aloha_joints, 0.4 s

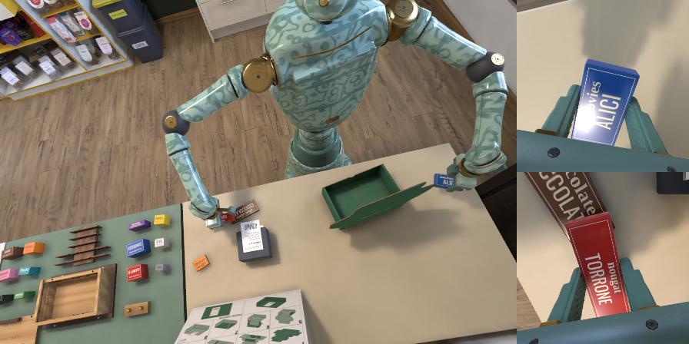R joints 44 87 -67 89 107 -73 -60, 340 -575 50, -1 -2 -100, 99 -13 0, 39. L joints 73 42 -83 76 104 -95 120, 530 290 62, 0 0 -100, 83 -56 0, 50. Torso joints 394. Base. Camera 687 -324 1061, -43 -3 -90, 31 93 -19
[1.268, 0.727, -1.446, 1.331, 1.821, -1.653, 2.088, 0.45, 0.760, 1.510, -1.173, 1.546, 1.868, -1.275, -1.045, 0.35, 0.394, 0.000, 0.000, 0.000]

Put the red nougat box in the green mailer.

[1.287, 0.769, -1.456, 1.564, 1.841, -1.724, 1.999, 0.42, 0.781, 1.481, -1.148, 1.844, 1.761, -1.390, -0.416, 0.33, 0.394, 0.000, 0.000, 0.000]
